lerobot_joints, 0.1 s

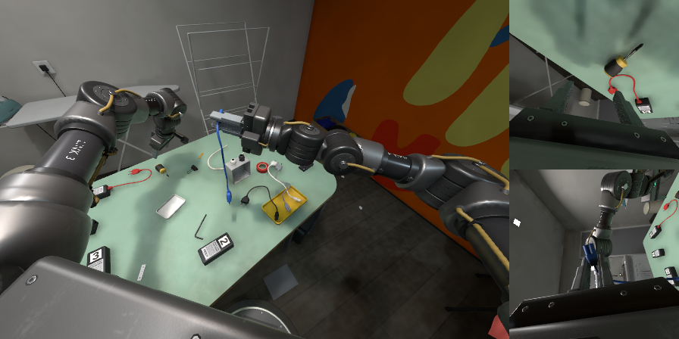R joints 81 14 -83 109 0 -7 -14, 458 193 405, 4 99 12, 11 12 -99, 14. L joints 98 32 -136 48 -72 2 -162, 625 599 102, 0 53 -85, -100 1 0, 74. Torso joints 766. Base. Head 14 46. Camera 129 19 613, 67 17 -72, 24 -97 0
{"right_j1.pos": 80.6, "right_j2.pos": 14.0, "right_j3.pos": -82.8, "right_j4.pos": 109.2, "right_j5.pos": 0.2, "right_j6.pos": -6.6, "right_j7.pos": -14.1, "right_grip.pos": 13, "left_j1.pos": 97.7, "left_j2.pos": 31.8, "left_j3.pos": -136.1, "left_j4.pos": 47.9, "left_j5.pos": -71.8, "left_j6.pos": 2.1, "left_j7.pos": -162.2, "left_grip.pos": 67, "t1.pos": 765.9, "forward.pos": 0.0, "left.pos": 0.0, "turn_left.pos": 0.0, "pan.pos": 14.0, "tilt.pos": 45.9}

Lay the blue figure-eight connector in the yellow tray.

{"right_j1.pos": 81.2, "right_j2.pos": 13.9, "right_j3.pos": -83.0, "right_j4.pos": 109.4, "right_j5.pos": -0.6, "right_j6.pos": -7.1, "right_j7.pos": -13.4, "right_grip.pos": 6, "left_j1.pos": 98.9, "left_j2.pos": 33.5, "left_j3.pos": -135.3, "left_j4.pos": 51.7, "left_j5.pos": -71.6, "left_j6.pos": 0.5, "left_j7.pos": -160.8, "left_grip.pos": 67, "t1.pos": 766.1, "forward.pos": 0.0, "left.pos": 0.0, "turn_left.pos": 0.0, "pan.pos": 13.9, "tilt.pos": 45.9}
